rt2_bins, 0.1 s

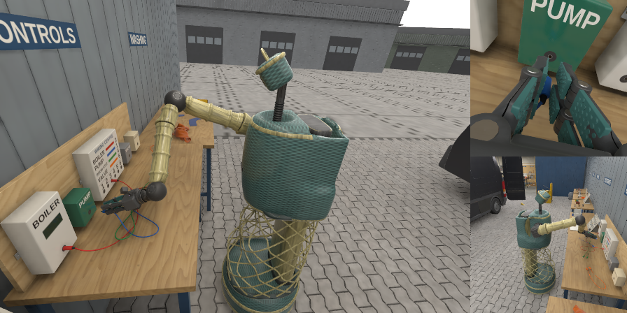R 806 211 84, 93 4 -37, 5 -100 0, 13. Base. Camera 321 960 753, -7 -88 -47, -100 5 6

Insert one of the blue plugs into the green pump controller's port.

0 134 128 128 127 129 129 255 128 128 128
